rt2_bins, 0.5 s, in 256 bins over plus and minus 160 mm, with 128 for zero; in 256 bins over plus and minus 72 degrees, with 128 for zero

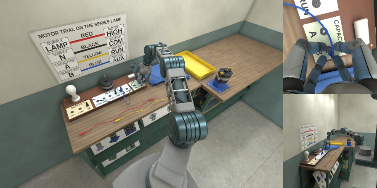R 702 -200 58, 14 22 -96, 62 -78 -9, 28, tips 0 -23 158, 24 0 157, 0 24 158, -24 0 157. Base. Camera 11 129 750, 60 -29 -74, -44 -90 0

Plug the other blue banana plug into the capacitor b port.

0 128 130 129 108 128 147 211 128 128 128 128 128 128 128 128 128 128 128 128 128 128 128
